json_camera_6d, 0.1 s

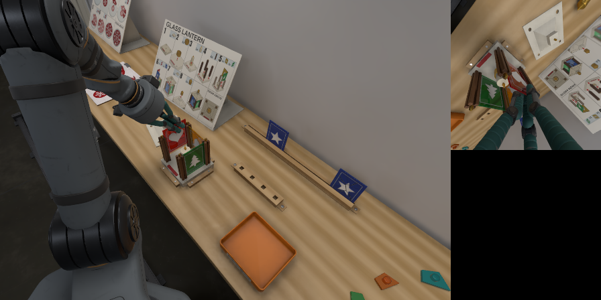R -148 -74 775, 38 29 88, -66 -58 48, 7. Base. Camera 1490, 2 -65 -76
{"arm": {"position": [-0.148, -0.074, 0.775], "rotation": [-0.649, 0.760, 0.030, -0.659, -0.581, 0.478], "gripper": 0.007}, "base": [0.000, 0.000, 0.000]}

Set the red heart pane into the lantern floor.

{"arm": {"position": [-0.149, -0.059, 0.790], "rotation": [-0.649, 0.760, 0.028, -0.659, -0.580, 0.479], "gripper": 0.000}, "base": [0.000, 0.000, 0.000]}
